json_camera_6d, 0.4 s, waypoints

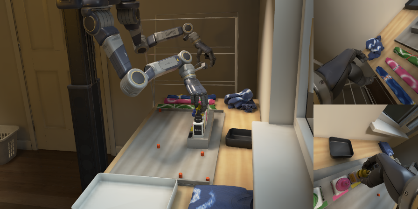R 194 19 1557, 6 95 31, 44 26 -86, 25, tips 15 24 125, 24 64 126, 6 64 126, -10 43 56, -22 42 51. L 292 -240 2083, 5 95 31, -88 -10 46, 60, tips 15 -9 125, 24 -84 125, 7 -84 125, -10 -40 66, -22 -39 60. Base. Camera 674, -5 -95 -32
{"right": {"position": [0.194, 0.019, 1.557], "rotation": [0.894, -0.190, 0.406, 0.444, 0.257, -0.858], "gripper": 0.025, "thumb": [0.015, 0.024, 0.125], "index": [0.024, 0.064, 0.126], "middle": [0.006, 0.064, 0.126], "ring": [-0.010, 0.043, 0.056], "little": [-0.022, 0.042, 0.051]}, "left": {"position": [0.292, -0.240, 2.083], "rotation": [-0.465, 0.301, -0.833, -0.884, -0.102, 0.457], "gripper": 0.060, "thumb": [0.015, -0.009, 0.125], "index": [0.024, -0.084, 0.125], "middle": [0.007, -0.084, 0.125], "ring": [-0.010, -0.040, 0.066], "little": [-0.022, -0.039, 0.060]}, "base": [0.000, 0.000, 0.000]}

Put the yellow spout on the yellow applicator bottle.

{"right": {"position": [0.195, 0.019, 1.557], "rotation": [0.560, -0.291, 0.776, 0.827, 0.132, -0.547], "gripper": 0.040, "thumb": [0.015, 0.018, 0.125], "index": [0.024, 0.074, 0.126], "middle": [0.006, 0.073, 0.126], "ring": [-0.010, 0.041, 0.058], "little": [-0.021, 0.040, 0.053]}, "left": {"position": [0.291, -0.240, 2.083], "rotation": [-0.465, 0.302, -0.832, -0.884, -0.102, 0.457], "gripper": 0.060, "thumb": [0.015, -0.009, 0.124], "index": [0.024, -0.084, 0.125], "middle": [0.007, -0.084, 0.125], "ring": [-0.010, -0.040, 0.066], "little": [-0.021, -0.039, 0.060]}, "base": [0.000, 0.000, 0.000]}
